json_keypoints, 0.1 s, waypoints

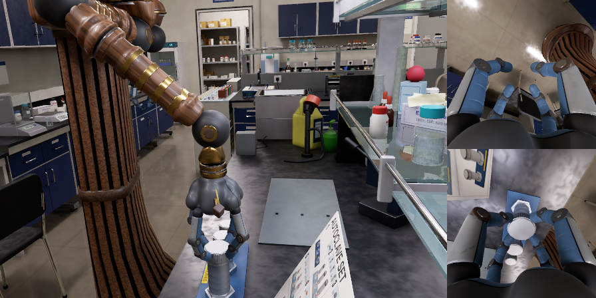R 315 -766 149, 0 0 -100, -74 67 0, 54, tips 0 -36 178, 37 0 177, 0 38 178, -38 0 178. L -56 635 284, 0 0 -100, 90 -43 0, 60, tips 0 40 179, 39 0 178, 0 -39 178, -39 0 178. Base. Camera 307 -1537 606, 4 96 -27, 100 -6 -4
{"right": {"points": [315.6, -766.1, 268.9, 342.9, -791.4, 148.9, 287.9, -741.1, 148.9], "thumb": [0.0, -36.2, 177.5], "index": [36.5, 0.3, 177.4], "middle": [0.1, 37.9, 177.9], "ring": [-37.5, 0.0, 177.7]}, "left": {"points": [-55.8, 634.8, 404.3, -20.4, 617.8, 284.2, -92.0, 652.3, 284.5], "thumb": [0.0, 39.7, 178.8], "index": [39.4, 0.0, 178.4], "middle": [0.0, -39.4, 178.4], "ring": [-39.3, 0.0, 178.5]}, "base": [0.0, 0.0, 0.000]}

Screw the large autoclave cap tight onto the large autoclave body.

{"right": {"points": [315.4, -765.3, 262.8, 337.4, -786.0, 142.8, 293.2, -745.3, 142.7], "thumb": [0.0, -8.8, 163.3], "index": [-1.6, 0.5, 156.4], "middle": [-0.1, -2.2, 154.8], "ring": [2.3, -0.4, 154.8]}, "left": {"points": [-56.1, 634.8, 404.1, -21.1, 617.9, 283.9, -91.8, 652.3, 284.3], "thumb": [0.0, 39.5, 178.4], "index": [39.8, 0.0, 178.6], "middle": [0.0, -39.8, 178.6], "ring": [-39.7, 0.0, 178.6]}, "base": [0.0, 0.4, 0.000]}
